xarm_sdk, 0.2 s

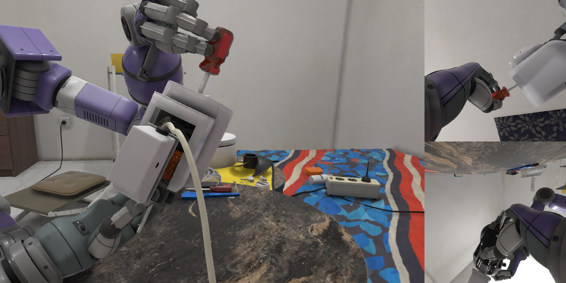R 701 108 239, 55 46 69, -41 88 -26, 75, tips 23 4 124, 21 95 125, 4 94 125, -13 93 122. L 731 165 402, 94 14 -30, -21 95 -23, 19, tips 14 -29 124, 23 -64 125, 6 -64 125, -10 -43 55. Camera 960 -124 375, -60 77 -23, 79 62 2
right.set_servo_cartesian([701.3, 107.6, 238.6, -20.7, 42.2, 10.7])
right.set_gripper_position(668)
right.move_thumb(23.4, 4.3, 124.3)
right.move_index(21.1, 95.1, 125.5)
right.move_middle(4.1, 94.3, 125.1)
right.move_ring(-12.7, 93.0, 121.5)
left.set_servo_cartesian([730.8, 165.1, 402.5, -142.2, 67.6, -131.6])
left.set_gripper_position(170)
left.move_thumb(14.1, -29.3, 123.8)
left.move_index(23.2, -63.6, 125.3)
left.move_middle(5.9, -63.5, 124.7)
left.move_ring(-10.1, -43.1, 55.3)

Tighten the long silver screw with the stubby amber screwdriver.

right.set_servo_cartesian([701.8, 108.7, 242.9, -20.4, 41.9, 10.9])
right.set_gripper_position(537)
right.move_thumb(20.6, 63.1, 105.4)
right.move_index(20.4, 57.8, 122.6)
right.move_middle(4.4, 75.1, 122.3)
right.move_ring(-12.0, 83.1, 121.6)
left.set_servo_cartesian([729.9, 167.8, 399.8, -126.7, 68.2, -132.8])
left.set_gripper_position(37)
left.move_thumb(17.9, -44.4, 119.7)
left.move_index(22.4, -54.5, 122.3)
left.move_middle(6.3, -57.0, 121.8)
left.move_ring(-10.1, -43.1, 55.2)
